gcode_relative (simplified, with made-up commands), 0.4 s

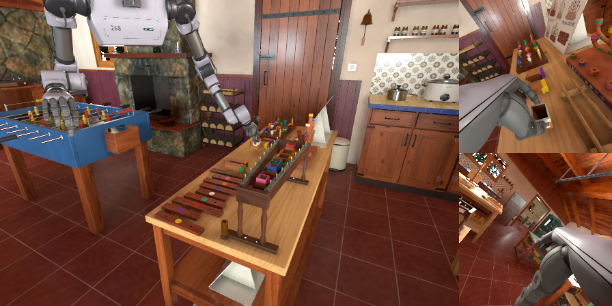R 330 -279 370, 50 -3 -87, 86 9 49, 96, tips 15 -12 123, 26 105 124, 5 106 125, -16 106 122, -40 102 103. L 83 629 78, 22 12 -97, 62 -78 4, 18, tips 15 -23 124, 22 -68 125, 5 -43 72, -11 -40 64, -27 -38 58. Base. Camera 1176 -258 574, -78 50 -38, 54 84 -1

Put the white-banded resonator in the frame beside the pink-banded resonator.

T2 G91 G1 X32.4 Y-25.3 Z36.5 A0.2 B-0.5 C-5.2 S1.6
T2 M100 (thumb) 0.4 -3.7 -0.5
T2 M100 (index) -0.1 3.5 -0.4
T2 M100 (middle) 0.0 -0.1 -4.1
T2 M100 (ring) 0.0 0.0 -2.8
T2 M100 (little) -0.1 0.0 -1.9
